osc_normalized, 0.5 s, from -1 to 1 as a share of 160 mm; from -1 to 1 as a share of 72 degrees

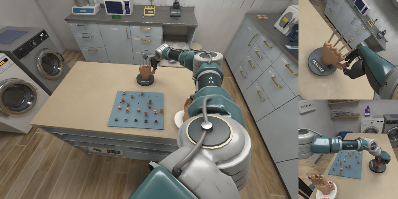R 585 -630 137, 3 -4 -100, 85 -53 5, 24, tips 15 27 124, 24 66 125, 6 66 125, -10 40 59, -22 40 53. Base. Camera 104 -62 717, 41 -44 -80, -73 -68 0

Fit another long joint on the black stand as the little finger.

[-0.010, 0.021, 0.310, 0.000, 0.000, 0.000, 0.48, 0.000, 0.000, 0.000, 0.000, 0.007, 0.006, 0.000, 0.000, 0.000, 0.001, -0.002, 0.015, 0.006, -0.006, 0.022, 0.000, 0.000, 0.000]
